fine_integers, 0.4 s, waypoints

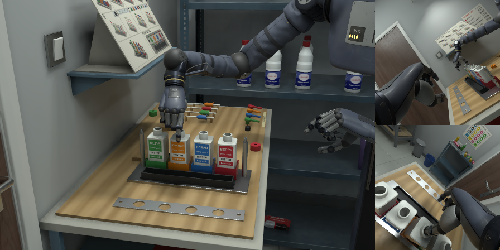R 542 -289 167, -1 0 -100, 59 81 -1, 54, tips 15 -2 124, 15 89 124, 7 43 74, -10 40 66, -21 39 60. L 398 91 241, 44 -63 -64, -37 53 -77, 24, tips 15 -20 124, 15 -74 126, 7 -43 74, -10 -40 66, -22 -39 60. Base. Camera 1127 659 610, -51 -79 -35, -84 55 -1
54203,-28916,16674,-9638,-29797,126,5365,1502,-241,12436,1493,8921,12361,651,4328,7380,-980,4031,6602,-2111,3887,5966,39804,9142,24145,-7957,25160,-11736,2379,1480,-1990,12421,1548,-7398,12581,651,-4340,7444,-1002,-3980,6639,-2153,-3887,5969,0,0,0

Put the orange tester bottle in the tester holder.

58953,-21832,12233,-10684,-29488,-4,4188,1537,444,12400,1498,8429,12068,650,4320,7381,-984,4040,6584,-2083,3880,5971,39807,9186,24140,-7958,25164,-11746,2357,1466,-1991,12422,1542,-7389,12578,567,-4344,7435,-1005,-3988,6638,-2168,-3879,5939,-48,0,-13
